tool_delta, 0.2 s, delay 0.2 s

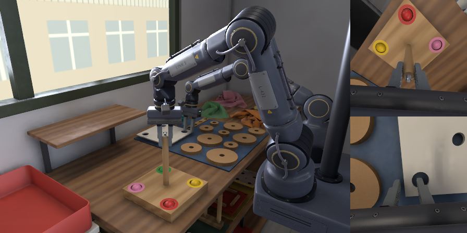R 70 541 1323, -10 98 -14, -80 0 60, 32. L -35 382 817, 0 100 0, -100 0 1, 21. Base. Camera 591, 0 34 94, 100 0 0

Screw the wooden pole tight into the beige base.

R500500500 L501500501500500603495 B500500500
